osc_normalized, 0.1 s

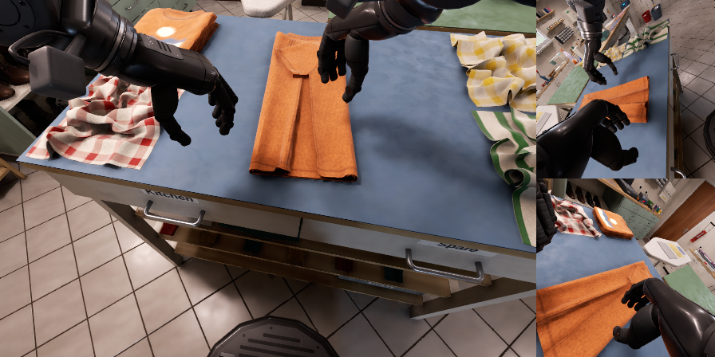R 538 -40 974, -1 -1 -100, 85 53 -1, 42, tips 15 18 124, 21 75 125, 4 76 125, -13 76 122, -27 77 110. L 410 151 973, 0 0 -100, -57 82 0, 41, tips 15 -19 124, 22 -75 126, 4 -75 126, -13 -76 122, -27 -78 109. Base. Head 9 46. Camera 165 13 1238, 55 10 -83, 15 -99 -3

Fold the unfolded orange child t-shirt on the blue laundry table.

[-0.012, 0.000, 0.007, 0.000, -0.006, 0.000, 0.12, 0.000, 0.000, 0.000, 0.000, 0.000, 0.000, 0.000, 0.000, 0.000, 0.000, 0.000, 0.000, 0.000, 0.000, 0.000, -0.012, 0.000, 0.005, 0.000, -0.006, 0.000, 0.14, 0.000, 0.000, 0.000, 0.000, 0.000, 0.000, 0.000, 0.000, 0.000, 0.000, 0.000, 0.000, 0.000, 0.000, 0.000, 0.000, 0.000, 0.000, 0.000, 0.000]
